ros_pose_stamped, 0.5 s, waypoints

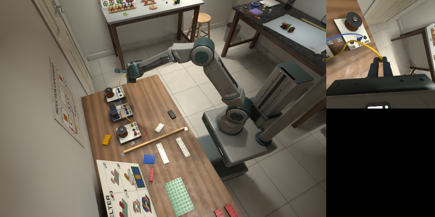R 580 -456 199, 20 -66 -73, -21 -75 63, 11. Base. Camera 597 372 957, -17 -55 -82, -96 29 0
pose: {position: {x: 0.5800, y: -0.4557, z: 0.1985}, orientation: {x: 0.927, y: -0.063, z: 0.130, w: 0.346}}
gripper: {position: 0.0107}
base: {forward: 0.0000, left: 0.0000, turn_left: 0.000}

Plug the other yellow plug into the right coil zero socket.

pose: {position: {x: 0.6329, y: -0.4469, z: 0.1902}, orientation: {x: 0.916, y: -0.183, z: 0.253, w: 0.254}}
gripper: {position: 0.0005}
